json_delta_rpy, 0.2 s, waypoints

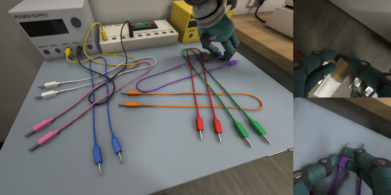R 458 -348 19, 1 -66 -75, -90 -34 28, 5, tips 0 -12 145, 12 8 147, -12 12 147. L 449 424 238, 13 31 -94, 53 -82 -20, 18, tips 0 18 146, 12 -18 147, -12 -17 147. Base. Head -15 52. Camera 180 -19 236, 59 -15 -79, -25 -97 0

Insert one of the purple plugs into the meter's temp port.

{"right": {"position": {"x": 0.2, "y": 0.1, "z": -0.8}, "rotation": {"roll": 0.2, "pitch": 0.0, "yaw": 0.1}, "grip": 0.00, "thumb": {"thumb_x": 0.0, "thumb_y": 19.0, "thumb_z": -8.0}, "index": {"index_x": 0.0, "index_y": -12.0, "index_z": -6.0}, "middle": {"middle_x": 0.0, "middle_y": -15.0, "middle_z": -6.0}}, "left": {"position": {"x": 0.0, "y": -0.2, "z": -0.6}, "thumb": {"thumb_x": 0.0, "thumb_y": -0.2, "thumb_z": 0.0}, "index": {"index_x": 0.0, "index_y": -0.7, "index_z": -0.1}, "middle": {"middle_x": 0.0, "middle_y": -0.9, "middle_z": 0.2}}, "base": {"forward": 0.1, "left": 0.1, "turn_left": 0.0}, "head": {"pan": 0.2, "tilt": 0.0}}
